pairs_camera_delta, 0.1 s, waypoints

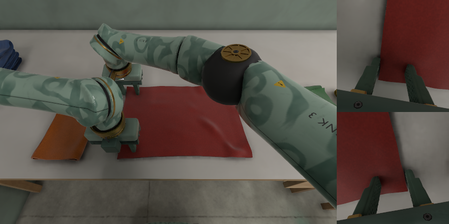R -138 -76 560, 0 42 91, -100 0 0, 40. L -125 101 435, 0 58 82, 100 0 0, 41. Base. Head 0 54. Camera 1227, 0 -58 -81

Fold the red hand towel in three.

R: position x=+0 y=+2 z=+3 rotation rx=+0.0 ry=+0.3 rz=+0.5 grip=-20 | L: position x=-1 y=+2 z=+2 rotation rx=-0.3 ry=+0.3 rz=+0.2 grip=-18 | base forward=+0 left=+0 turn_left=+0.0 | head pan=+0.0 tilt=+0.1
